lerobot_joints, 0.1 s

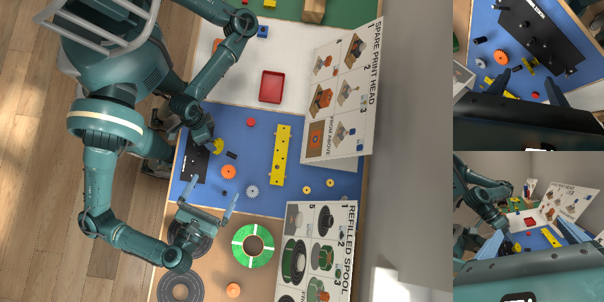R joints -13 40 38 114 127 -88 110, 334 -306 265, 29 95 -14, 95 -27 17, 110. L joints 66 -7 -94 110 -133 98 -40, 284 -130 95, 33 -13 -94, -41 87 -26, 70. Torso joints 372. Base. Camera 382 -445 1368, -3 22 -98, 99 16 1
{"right_j1.pos": -13.3, "right_j2.pos": 40.3, "right_j3.pos": 37.7, "right_j4.pos": 114.3, "right_j5.pos": 127.0, "right_j6.pos": -88.2, "right_j7.pos": 110.1, "right_grip.pos": 100, "left_j1.pos": 66.1, "left_j2.pos": -6.6, "left_j3.pos": -93.8, "left_j4.pos": 109.8, "left_j5.pos": -133.4, "left_j6.pos": 98.2, "left_j7.pos": -40.0, "left_grip.pos": 64, "t1.pos": 372.1, "forward.pos": 0.0, "left.pos": 0.0, "turn_left.pos": 0.0}

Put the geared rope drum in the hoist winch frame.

{"right_j1.pos": -13.4, "right_j2.pos": 40.3, "right_j3.pos": 37.7, "right_j4.pos": 114.3, "right_j5.pos": 127.0, "right_j6.pos": -88.2, "right_j7.pos": 110.1, "right_grip.pos": 100, "left_j1.pos": 69.0, "left_j2.pos": -7.6, "left_j3.pos": -96.0, "left_j4.pos": 109.6, "left_j5.pos": -133.4, "left_j6.pos": 97.3, "left_j7.pos": -46.1, "left_grip.pos": 64, "t1.pos": 372.0, "forward.pos": -0.1, "left.pos": -0.2, "turn_left.pos": 0.0}
